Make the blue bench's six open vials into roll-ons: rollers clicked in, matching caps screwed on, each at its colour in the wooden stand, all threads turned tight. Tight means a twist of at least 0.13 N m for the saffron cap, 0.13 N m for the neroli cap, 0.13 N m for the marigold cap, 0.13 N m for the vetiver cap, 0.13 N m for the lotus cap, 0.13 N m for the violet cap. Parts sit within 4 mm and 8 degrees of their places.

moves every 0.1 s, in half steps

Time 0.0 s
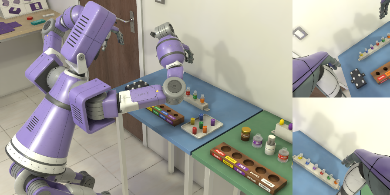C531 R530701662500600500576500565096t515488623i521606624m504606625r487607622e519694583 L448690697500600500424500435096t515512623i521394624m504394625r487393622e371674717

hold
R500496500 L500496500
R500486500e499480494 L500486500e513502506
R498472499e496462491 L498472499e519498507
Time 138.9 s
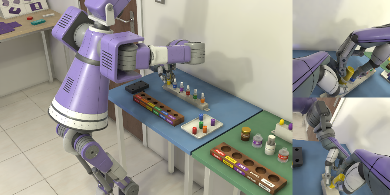C531 R520745715500600500513500599014t515533624i523561625m506561625r489543556e543671625 L520754717525553419404500471016t515470625i524439626m506438626r490460566e417705731

Lt500494499i499502499m500502499
Lt501488497i499502498m500502498r500500498
Lt502484496i499504498m500504497r500500497
Lm500506498
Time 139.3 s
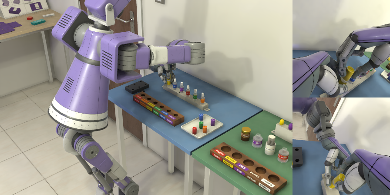C531 R520745715500600500513500599014t515533624i524561625m506561625r489543556e543671625 L520754717525553419404500471014t515468624i524439625m506438625r490459564e417705731

Rt500506498i500497499 Li499506498r500500497
R498500499t500502500i500499500m500499500 Lr500500497
R498500499500502500500t500499500i500501500m500501500 Lm499506497
R498498499500508500500t500499500i500501500m500502500 Lt501487496r500500497
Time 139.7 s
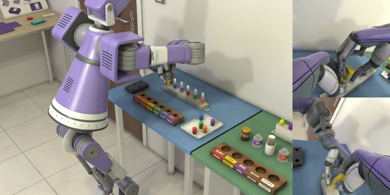C531 R520745715500600500514500599015t515532625i524562625m506562625r489543556e543672625 L520754717525553419404500471014t515468624i524440625m507439625r490459561e417705731

R498500499500514500500t500498500i500502500m500502500
R497500500500524500500t500497500i500502500m500502500
R499500502500534500500i500502500m500502500e494510513 Lr500499498
R499500502500552500500
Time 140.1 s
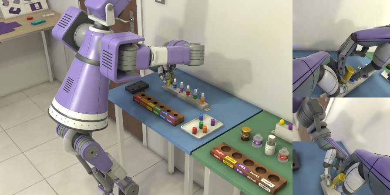C531 R519744715500600500530500595021t515529625i524565625m506565625r489543556e543673626 L520754717525553419404500470014t515468624i524440625m506439625r490459558e417705731

R500500500500560500500
R500500500500542500500i500499500r500500501 Lr500499499
R500500500m500499500
hold
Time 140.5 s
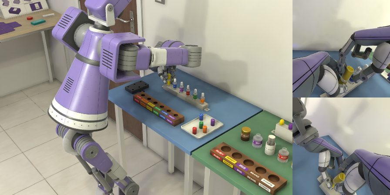C531 R519745715499600500556500583021t515529624i524565625m506566625r489543557e540677629 L520754717525553419404500471014t515468624i524439625m506439625r490458557e417705731

hold
R502500501t500505500i500495500m501495500r501498509
R504500501
R504500501t500505500i500495500m500495500
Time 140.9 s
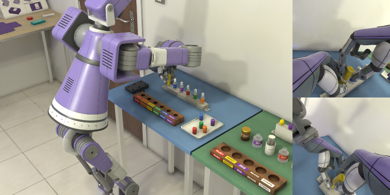C531 R520744715500600500556500583015t515532625i524562626m507562626r490541563e540677629 L520754717525553419404500471014t515468624i524439625m506439625r490458556e417706731

Rt501506498i499498499m500498498
Rt502515494i498494497m499494496r500500498
Rt503522491i498491496m499491495r500500497
Ri498489496
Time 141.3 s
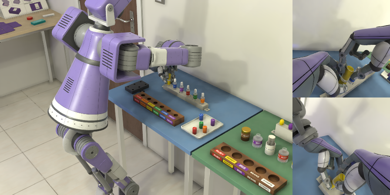C531 R520745715500600500556500583012t515534623i524562625m506561625r490541564e540677629 L520754717525553419404500471014t515467624i524439625m506439625r490458556e417705731

Rt502520492i498488496m500490496r500500497 L500500500
Rt502521492i498487495m500489495r500500497
hold
Rt503525490i497485495m499487495r500500497 Lt501485495i499508498m500508497r500499500
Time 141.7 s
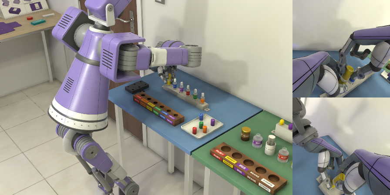C531 R520745715500600500556500583011t515535623i524561625m506561624r490541560e540677629 L520754717525553419404500471014t515467624i524439625m506439625r490458556e417705731

Rt503528487i497484494m499486493 Lt502475491i498513496m500513495
Rt503529487m499485493r500501497 Lt503468486i497516494m499516493
Ri497483493 Lm499516492
Rt503529487 Lt503468485i497516493
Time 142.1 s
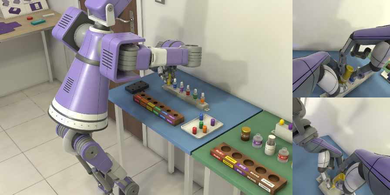C531 R520745715500600500556500583010t515535623i524561625m505560624r490542557e540677629 L520754717525553419404500471012t515467624i523440625m506439625r490457556e417705731

Rr500501499 Lr500500499
hold
hold
R500500500500524500500e489500517
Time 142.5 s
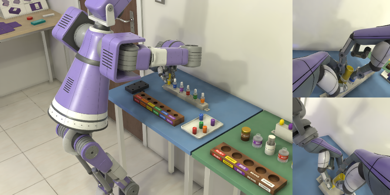C531 R520745715500600500556500583010t515535623i524561625m505560624r490542556e540677629 L520754717525553419404500471012t515466624i523440625m507439625r490457556e417705731

R500498500498546499500
R500500500498554499500
R500502500500550500500
R500500500500546500500
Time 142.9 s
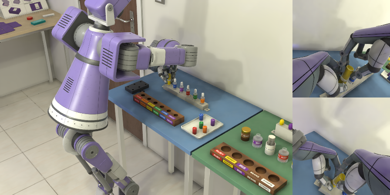C531 R520745716500600500580500560010t511536623i524560625m505560625r490542556e536679635 L520754717525553419404500471012t515466624i524439625m507438625r490457555e417705731

R500498500498540499500e479506529
R498500499498530499500
R500500500500520497500t510529487i497485494r499501499 L499500502500500500500t503470487m498518492
R500498500500514500500
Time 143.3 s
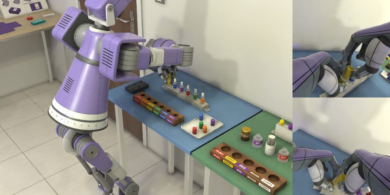C531 R520745716500600500591500541009t509536623i524559624m505561625r490543556e532681640 L520754717524553419404500471012t514465624i524439625m507438625r490457555e417705731

R501498498500512500500t512529487
R501498498500512500500
R500498500500512500500
R500500500500500500500 L500500500500500500500
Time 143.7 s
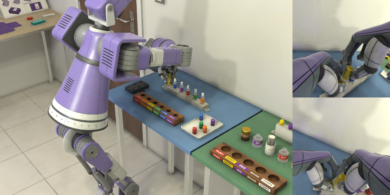C531 R520745716500600500594500533009t509536623i525559624m505561625r489543555e531681641 L520754716524553419404500471012t514465624i524439625m506438626r490457555e417705731

Rt513529487i496485494
hold
Lt506470487m499519491
hold
